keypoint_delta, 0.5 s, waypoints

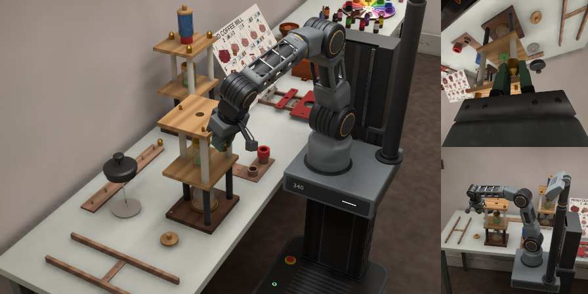R -19 817 1208, -24 94 24, -71 0 -71, 19. Base. Camera 2006, -1 57 82, 100 3 0

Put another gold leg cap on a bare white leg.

R454459567477500480508500504
